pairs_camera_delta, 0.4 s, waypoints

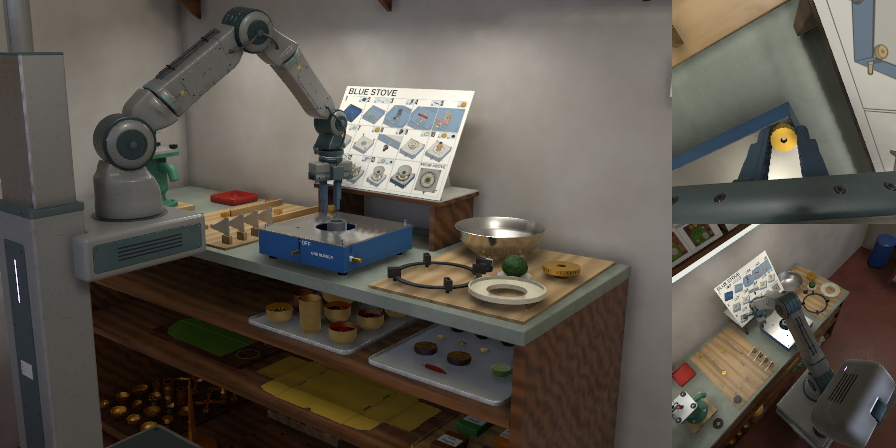R -15 -49 2000, 0 97 23, 88 -11 46, 25. Base. Camera 508, 0 -97 -23

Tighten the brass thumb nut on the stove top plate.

position x=+1 y=+0 z=+0 rotation rx=-0.3 ry=+52.9 rz=+12.7 grip=-25 | base forward=+0 left=+0 turn_left=+0.0
